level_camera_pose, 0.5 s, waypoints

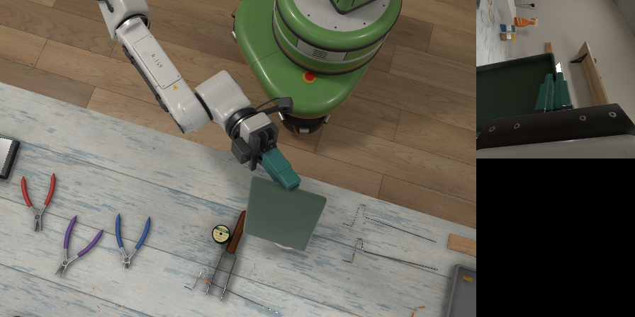R 84 773 169, 54 -24 -81, 6 -95 32, 5. Camera 1007, 0 96 26, 100 0 0
R521693292554476419506405532005

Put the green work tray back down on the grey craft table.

R519687285536490407500401511000
